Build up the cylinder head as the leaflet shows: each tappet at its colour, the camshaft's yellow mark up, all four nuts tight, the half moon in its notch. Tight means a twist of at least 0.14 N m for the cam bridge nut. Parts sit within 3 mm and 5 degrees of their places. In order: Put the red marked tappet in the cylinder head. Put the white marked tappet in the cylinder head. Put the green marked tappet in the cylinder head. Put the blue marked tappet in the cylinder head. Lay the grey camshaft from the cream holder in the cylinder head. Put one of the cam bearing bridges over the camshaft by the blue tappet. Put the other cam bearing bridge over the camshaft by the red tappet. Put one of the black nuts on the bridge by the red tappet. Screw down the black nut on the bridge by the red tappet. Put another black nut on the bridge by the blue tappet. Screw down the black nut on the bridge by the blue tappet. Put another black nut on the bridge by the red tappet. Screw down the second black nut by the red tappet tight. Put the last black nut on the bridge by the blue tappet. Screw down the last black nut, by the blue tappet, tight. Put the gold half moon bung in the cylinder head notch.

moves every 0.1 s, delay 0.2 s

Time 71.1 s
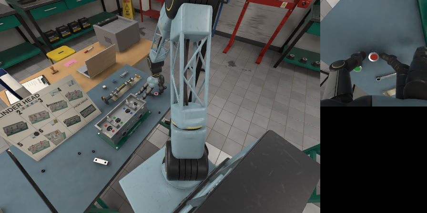C553 R496691428500600500405500468039t500467676i530619662m500530678r470623659e522529363

hold
Rt500501500m500499500r500502498
Rt500505500m500495500
R500499500
Rt500505500m500495500
Rt500505500m500495500
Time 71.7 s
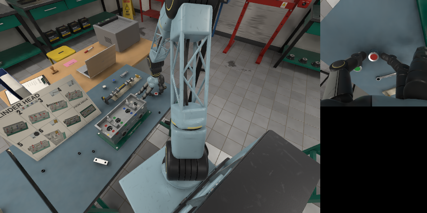C553 R496691428500600500405500468035t500470676i530619662m500527678r470622659e522528363

Rt500505500m500495500
Rt500501499m500498499
Rt500504498i500504497m500492497r500500499
Rt500508497i500499500m500487495r500496503
Rt500509497i500495504m500486495r500493506
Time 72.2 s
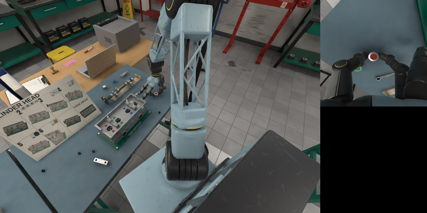C553 R496691428500600500405500468028t500473676i530619662m500524678r470622659e522528363

R500498500i500492506r500494505
R500487500500501500500i500492506r500495503
R500473500500502500500i500492505r500496503
R498458498500506500500i500492505r500498502
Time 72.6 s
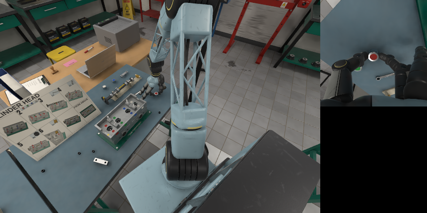C553 R496689428500600500405500468026t500474675i530613667m500523677r470611668e523527361

R496449495500510500500i500492505
R490447487500512500500i500492504
R484451479499512500500r500498501
R477461470499511500500i500496502r500496502
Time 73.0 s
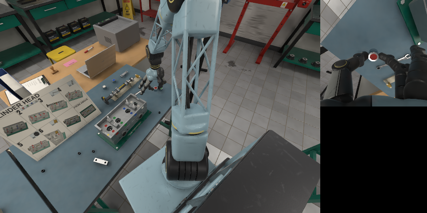C553 R495670426500600501402500480026t500474675i530603673m500523677r470608670e522518347

R472469464499512500500i500495502r500496502
R469475459499512500500i500495502r500495502
R468478458499512500500r500495503
R468480458499512500500r500494503
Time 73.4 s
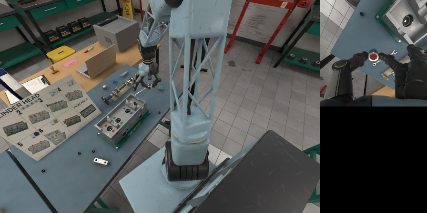C553 R485656414500600501400500495026t500474675i530597675m500523677r470604672e519512333

R468481457499512500500
R467483456499511500500
R466486456499511500500r500498501
R466491456499512500500
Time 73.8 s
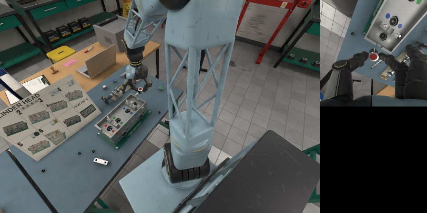C553 R472648396500600501401500512026t500474675i530595676m500523677r470597675e516507317

R465495456499512501500
R465500455499512501500
R466503455499512500500
R466504455499511500500
